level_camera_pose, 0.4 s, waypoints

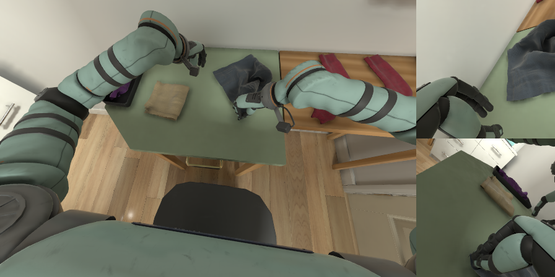R 91 410 224, -3 100 1, -92 -3 40, 0, tips 11 35 105, 19 37 104, 3 41 106. L -45 359 378, 6 99 10, -46 12 -88, 21, tips 13 -24 104, 17 -57 105, 3 -58 105. Base. Camera 1202, -4 94 33, 100 4 0
R523602306497600501408497540000t500500500i500500500m500500500 L489590345506599510454512412021t500500500i500500500m500500500 B500500500

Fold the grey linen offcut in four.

R523603306497600501409497541001t503513495i498494497m501495497 L499595352503600508460508409013t500497500i500504500m500502500
